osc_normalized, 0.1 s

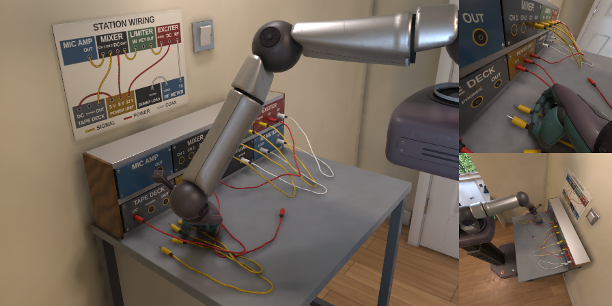R 582 200 -4, 45 4 -89, 9 -100 0, 0, tips 18 36 106, 19 52 107, 7 44 71, -10 41 63, -22 39 57. Base. Camera -76 785 594, 61 -68 -41, -76 -65 -3

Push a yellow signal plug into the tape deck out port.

[0.001, 0.001, 0.069, 0.000, 0.000, 0.000, 1.00, 0.000, 0.000, 0.000, 0.000, 0.000, 0.000, 0.000, 0.000, 0.000, 0.000, 0.000, 0.000, 0.000, 0.000, 0.000, 0.000, 0.000, 0.000]
